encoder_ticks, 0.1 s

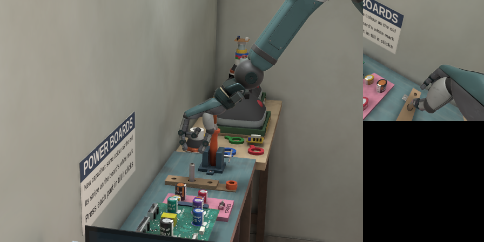R joints 6 33 113 -10 24, 645 -38 107, 17 23 -96, 90 -43 6, 16, tips 15 25 124, 16 69 125, 7 44 74. Torso joints 533. Camera 935 1420 657, -17 -94 -31, -99 17 2
2122,2423,3339,1937,2322,16,15,25,124,16,69,125,7,44,74,533

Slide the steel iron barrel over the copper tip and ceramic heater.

2124,2454,3350,1881,2375,16,15,26,124,15,69,125,7,44,74,533
